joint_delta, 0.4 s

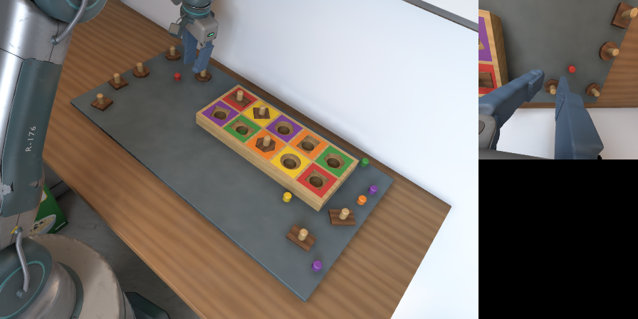R joints -4 34 81 10 61 20, 661 76 99, 5 15 -99, 35 92 16, 26. Torso joints 27. Base. Camera 17 -361 659, 58 24 -78, 48 -88 9

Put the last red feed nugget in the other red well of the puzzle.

R466520527559426506500 B500500500
